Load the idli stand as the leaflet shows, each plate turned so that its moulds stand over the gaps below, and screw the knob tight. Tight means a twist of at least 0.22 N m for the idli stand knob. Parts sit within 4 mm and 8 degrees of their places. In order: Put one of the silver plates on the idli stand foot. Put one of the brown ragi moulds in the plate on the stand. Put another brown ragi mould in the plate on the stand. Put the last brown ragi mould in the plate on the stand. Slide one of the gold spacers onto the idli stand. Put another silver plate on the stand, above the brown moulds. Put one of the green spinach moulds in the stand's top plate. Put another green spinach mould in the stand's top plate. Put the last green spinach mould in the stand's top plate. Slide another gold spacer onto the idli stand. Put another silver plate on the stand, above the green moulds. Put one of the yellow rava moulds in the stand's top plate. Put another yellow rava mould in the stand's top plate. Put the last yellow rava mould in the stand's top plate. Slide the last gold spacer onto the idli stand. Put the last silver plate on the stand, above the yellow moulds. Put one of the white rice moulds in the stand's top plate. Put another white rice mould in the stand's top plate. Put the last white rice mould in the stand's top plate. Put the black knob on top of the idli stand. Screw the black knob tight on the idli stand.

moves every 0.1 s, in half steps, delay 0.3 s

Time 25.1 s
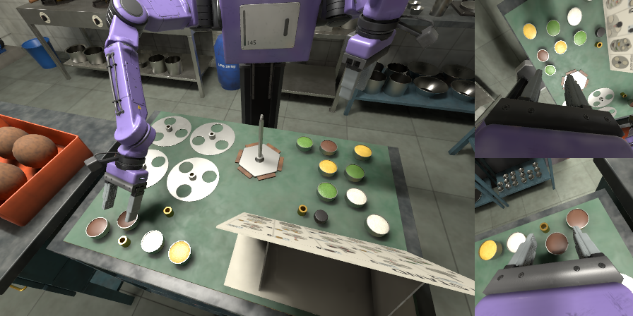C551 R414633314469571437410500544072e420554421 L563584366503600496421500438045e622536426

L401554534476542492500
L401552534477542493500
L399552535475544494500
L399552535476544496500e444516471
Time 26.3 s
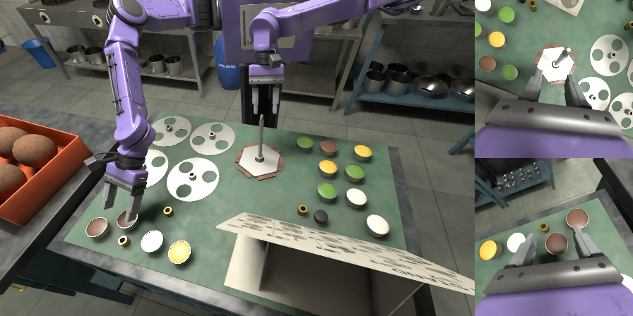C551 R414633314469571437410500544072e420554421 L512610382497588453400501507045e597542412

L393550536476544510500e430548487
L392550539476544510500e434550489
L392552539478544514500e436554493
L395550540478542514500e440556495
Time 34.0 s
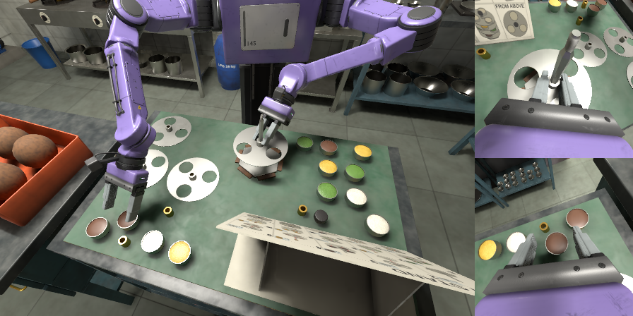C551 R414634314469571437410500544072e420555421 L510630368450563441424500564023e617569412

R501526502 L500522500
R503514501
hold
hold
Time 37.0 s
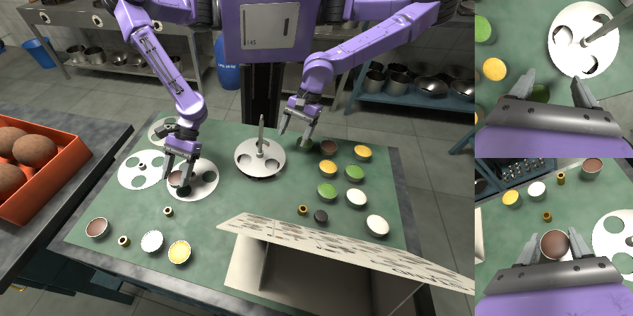C551 R448636341469571436410501544055e423543424 L539634376478594474424501565071e625554419

R614492580 L598492502537502465500
R614492580 L586498503534500467500
R614492580 L569506501530500472500
R614492580 L550516501522500479500
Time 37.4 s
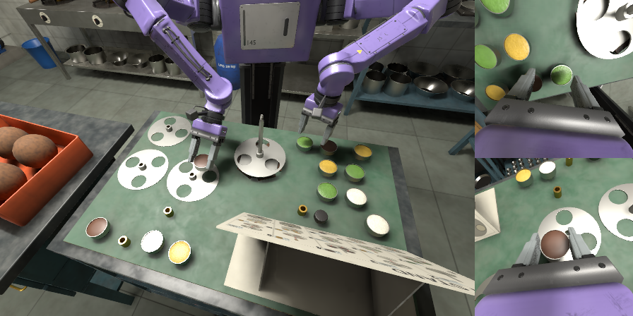C551 R466634355469571436410501544055e431538422 L556632377495600494425500566071e627552422

R613490578 L535520499515500486500
R614492577 L522516501
R614490573
R610490552 L503502501
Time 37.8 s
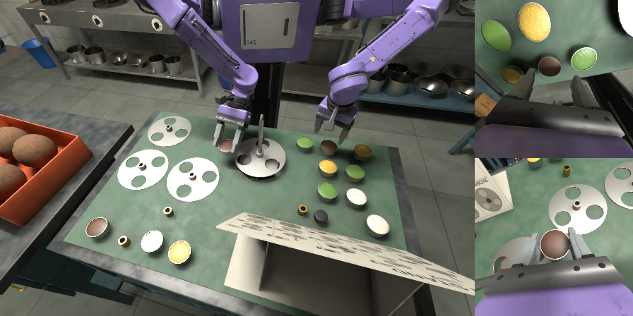C551 R485632368469570436410501544055e444535419 L568633378511599512425500566071e624550420

R600490527500500500500
R575500503
R551512492
hold
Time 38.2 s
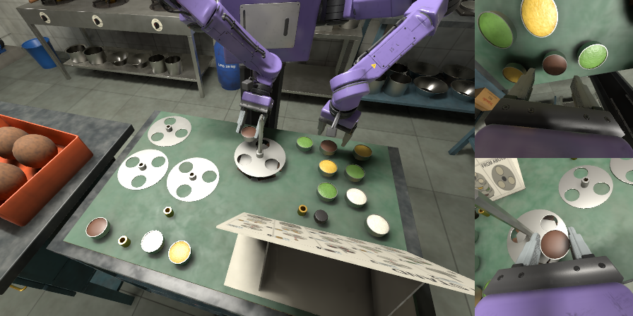C551 R503631381469571436410500544055e459535416 L571635378514598516425500566071e624551419

R511508495
hold
R500500500
L500500500
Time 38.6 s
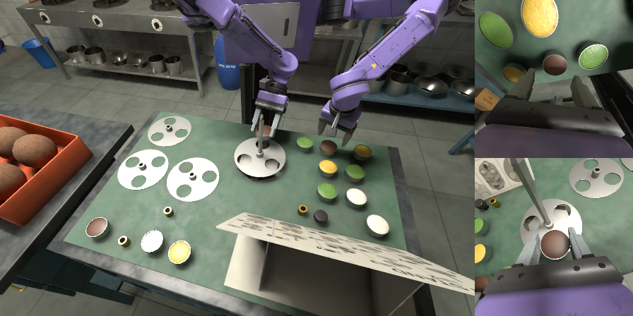C551 R514632381468571437410500545055e468538415 L571635378514598516425500566071e624551419

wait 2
R495496492500500507500e513492506
R490496485499500513500 L500504500
R490512485499500513500 L500524500
R495532492498500508500 L500546500
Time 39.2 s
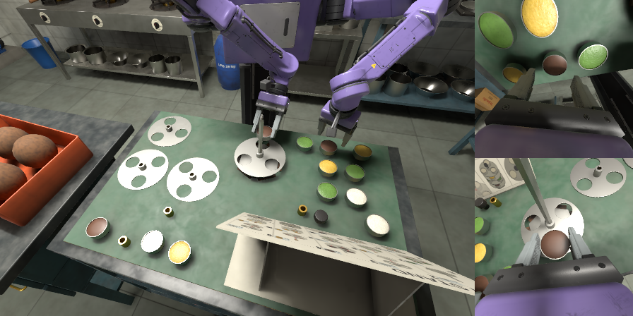C551 R514632381469571436410500544055e468538415 L571635378514598516425500566071e624551419

R499546498 L500558500
R500546500 L500558500
R500534500 L500542500
R499522503 L498528501
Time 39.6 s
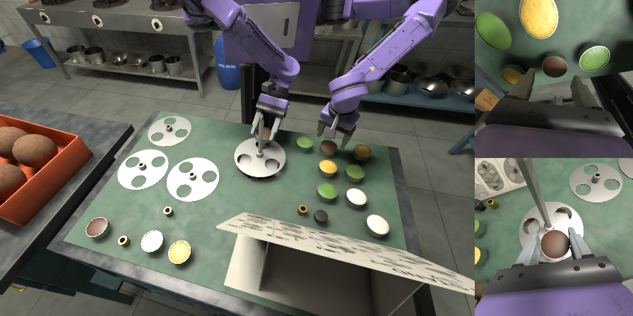C551 R513634379465568436411495544055e472538415 L571638378514598516425500566071e623552419

hold
R500504500
hold
R500500500500500500517 L500500500500500500460
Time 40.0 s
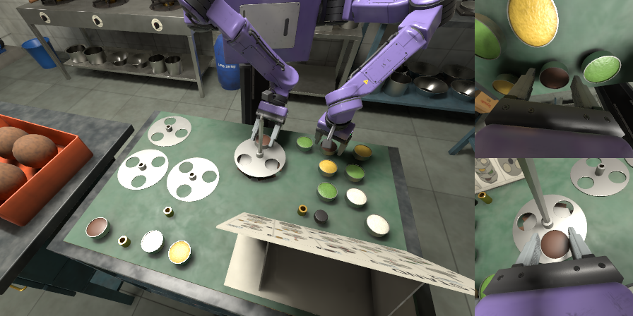C551 R513640379464568436410495544055e474543413 L571646378514598516425500566071e622556417

L500500500500500500460
L500500500500500500460
L500500500500500500490
L500500500500500500490
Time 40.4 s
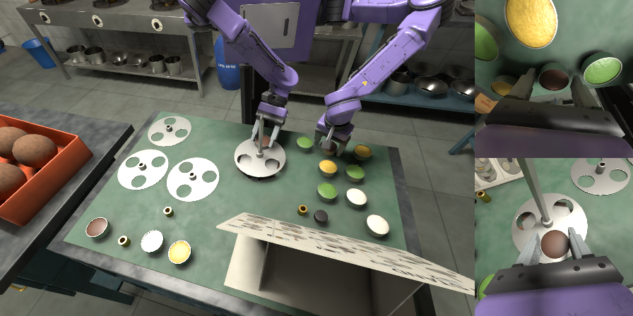C551 R513641379464568436410495544066e474543413 L571647378514598516425500566057e622556417

L500500500500500500490
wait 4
R505490508 L497484499500498500500e504500502
R512476519 L493468497500494500500
R519452538500498500500 L483448492500484500500
R516436549502496499500 L471438483500474500500
R480436532501494497500 L444436471500464500500
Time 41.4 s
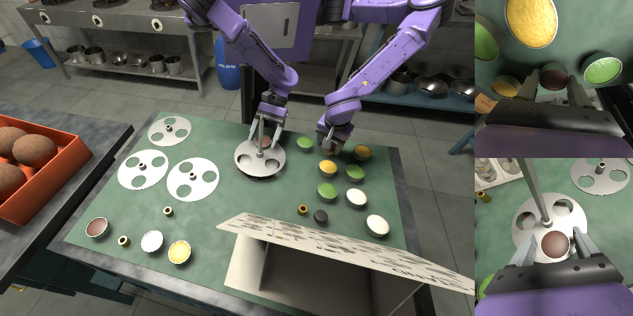C551 R513641379464568436410495544072e474543413 L571647378514598516425500566055e622556417

R434448504501492497500 L421444460500458500500
R393468475 L398460458500456500500
R374482461502494499500e384468525 L386474461500454500500
R371492456502494499500e383476531 L378486468500454500500
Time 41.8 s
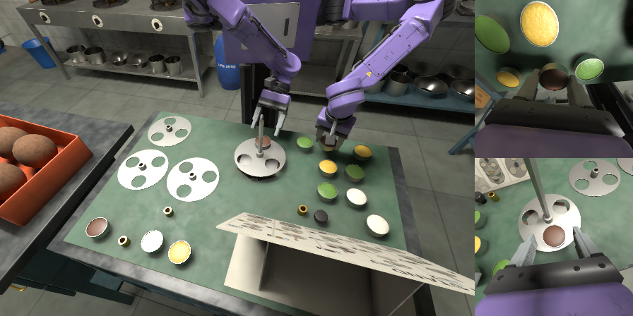C551 R515631386466568435410495542072e472536416 L567637375511598517417500556055e619552416

R373492455500494500500 L379490472498454501500
R374492454500494500500 L377492473498454501500
R374494449500494500500 L379494472498454501500e399520485
R377498440502494499500 L390500475498456501500e408526489
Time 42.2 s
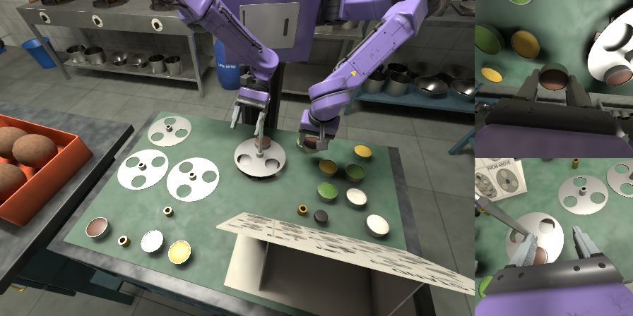C551 R496627380470569434408496539072e453530420 L549632368507598520405500532055e604549410

R382500432499494498500 L409508479498462501500
R387502425499494498500 L439516486498472501500
R390502422499494498500 L463522490
R391502420500494500500e439524534 L482518494500492500500
